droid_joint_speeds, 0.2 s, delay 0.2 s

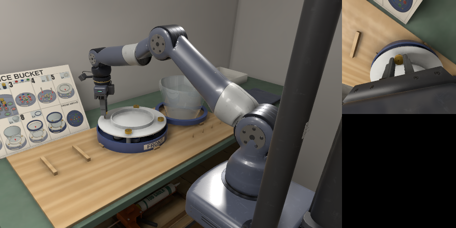R joints -8 65 37 0 78 -41, 693 96 117, -1 0 -100, 76 -65 -1, 24. Torso joints 549. Base. Camera -206 607 583, 64 -64 -42, -69 -72 4

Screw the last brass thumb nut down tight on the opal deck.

[0.00, 0.02, 0.01, 0.00, -0.03, 0.00, 1.00, 0.000, 0.000, 0.000, 0.00]
